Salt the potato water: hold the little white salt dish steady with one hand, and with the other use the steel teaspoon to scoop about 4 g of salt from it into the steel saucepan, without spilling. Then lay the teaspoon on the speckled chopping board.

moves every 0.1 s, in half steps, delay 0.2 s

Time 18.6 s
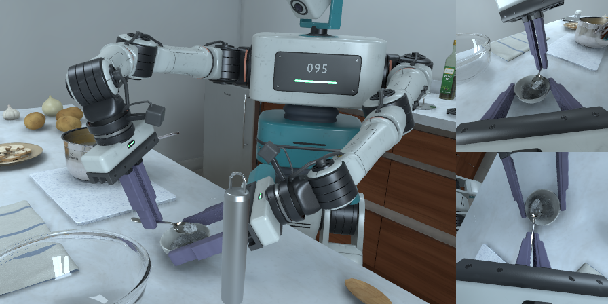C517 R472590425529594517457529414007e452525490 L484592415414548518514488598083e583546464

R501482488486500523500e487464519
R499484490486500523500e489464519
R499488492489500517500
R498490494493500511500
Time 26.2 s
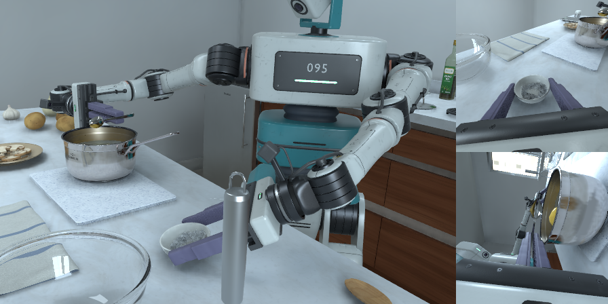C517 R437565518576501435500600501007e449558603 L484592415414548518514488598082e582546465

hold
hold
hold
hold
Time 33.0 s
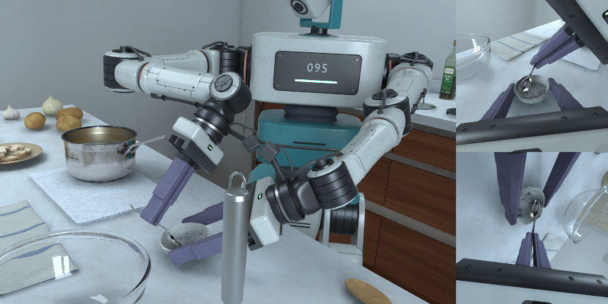C517 R470586420450576459467440427007e445533495 L484592415414548518514488598083e582546464

hold
hold
hold
hold
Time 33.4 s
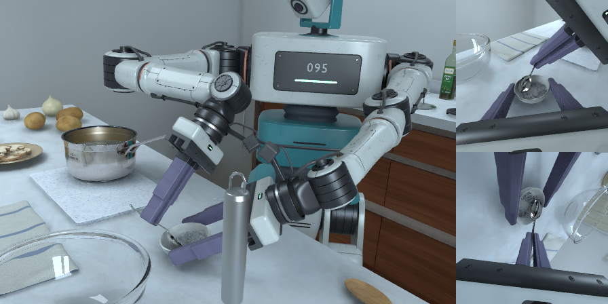C517 R470586420450576459467440427007e445533495 L484592415414548518514488598082e582546464

hold
hold
hold
hold
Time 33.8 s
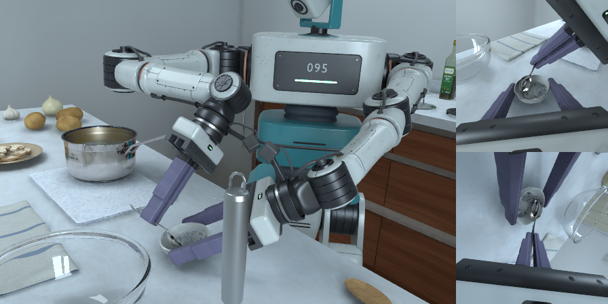C517 R470586420450576459467440427007e445533495 L484592415414548518514488598082e582546464

hold
hold
hold
hold
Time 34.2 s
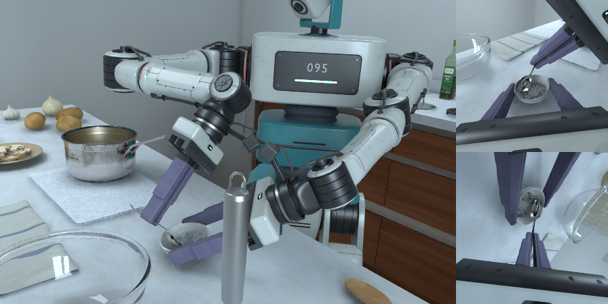C517 R470586420450576459467440427007e445533495 L484592415414548518514488598082e582546464

hold
hold
hold
hold
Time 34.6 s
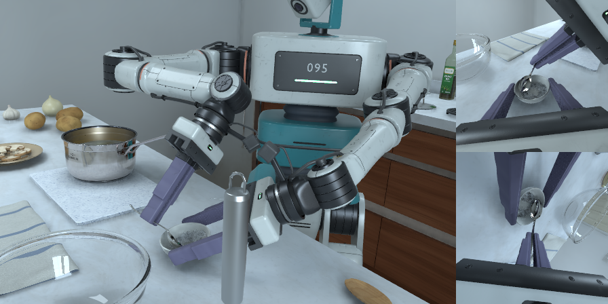C517 R470586420450576459467440427007e445533495 L484592415414548518514488598082e582546464

hold
hold
hold
hold
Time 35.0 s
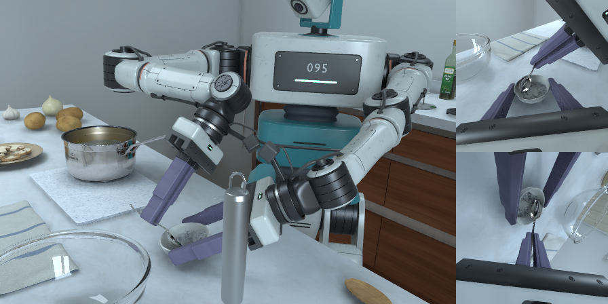C517 R470586420450576459467440427007e445533495 L484592415414548518514488598082e582546464

hold
hold
R500508500
R500514502498500500500
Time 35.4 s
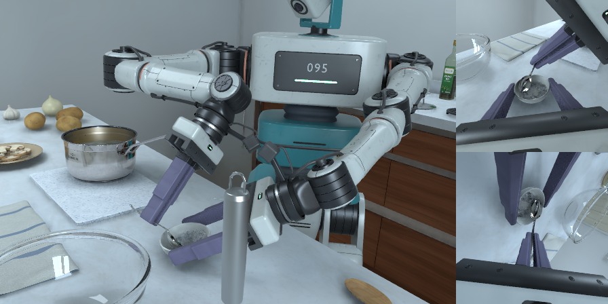C517 R470586420450576459467440427007e445533495 L484592415414548518514488598082e582546464

R504512506496498498500
R511506509494494496500
R513504511494490494500
R513502511493490492500
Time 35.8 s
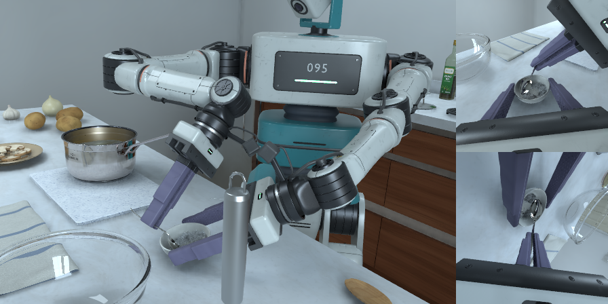C517 R470588420450576458467439428007e445534496 L484592415414548518514488598083e582546464

R511500513499490492500
R509498513505490492500
R505498512513494489500
R503498512519498487500
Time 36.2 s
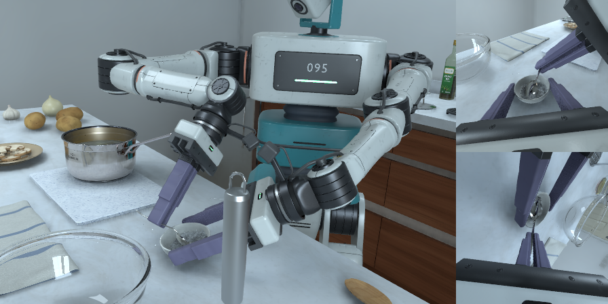C517 R473588423457576452469437429007e441535500 L484592415414548518514488598083e582546464

R501498508525500484500
R500498506527502482500
R502500504529504480500
R500500502529504482500
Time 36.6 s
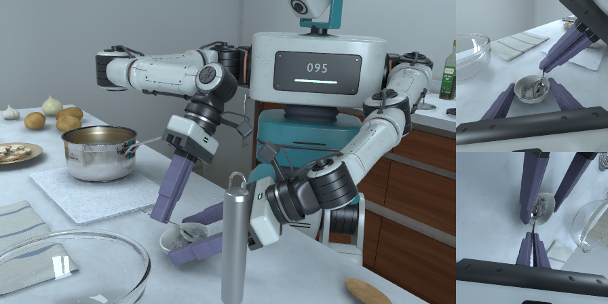C517 R474588425467586461466451420007e440533501 L484592415414548518514488598083e582546464

R500500500531504482500
R500500500531506482500
R500500500529506482500
R500500500529506482500
